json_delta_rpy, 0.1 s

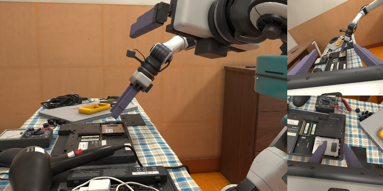R 562 -246 76, 62 -1 -78, -1 -100 0, 56. L 478 174 311, 22 -97 -12, -95 -19 -23, 128. Camera 607 682 293, -15 -97 -17, -99 16 0

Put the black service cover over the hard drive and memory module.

{"right": {"position": {"x": -8.3, "y": -20.3, "z": -0.2}, "rotation": {"roll": -0.2, "pitch": -0.4, "yaw": 0.1}, "grip": 0.72}, "left": {"position": {"x": 0.0, "y": -0.1, "z": 0.0}}}
